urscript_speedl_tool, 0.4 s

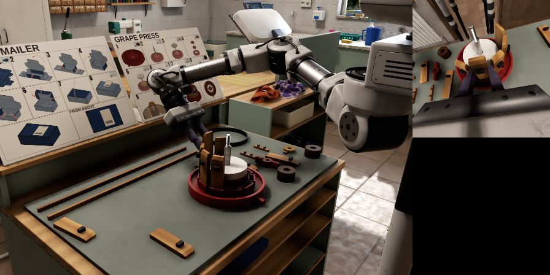R 1 403 958, 59 64 -49, -65 1 -76, 31. Base. Camera 1412, 1 37 93, 100 -2 0

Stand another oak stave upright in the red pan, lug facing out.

speedl(in_tool([-0.036, 0.001, 0.030, 0.00, 0.00, 0.00]), a=5)
rq_move(255)
set_base([0.000, 0.000, 0.000])
